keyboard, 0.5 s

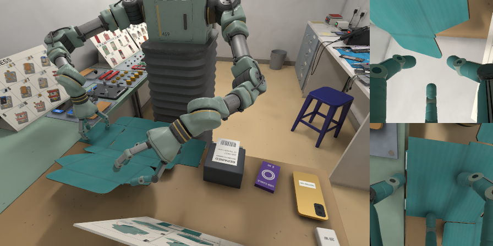R -422 539 670, 4 100 -3, 78 -4 -62, 87, tips 0 -52 147, 45 25 147, -45 25 147. L -163 390 325, -84 44 -33, 55 69 -47, 54, tips 0 35 147, 30 -18 147, -30 -17 147. Base. Camera 555, -3 61 79, 100 4 0

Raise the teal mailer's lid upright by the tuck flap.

R> a1 z3 index -1 1 0 middle 0 1 1 L> a52 f35 s3 x1
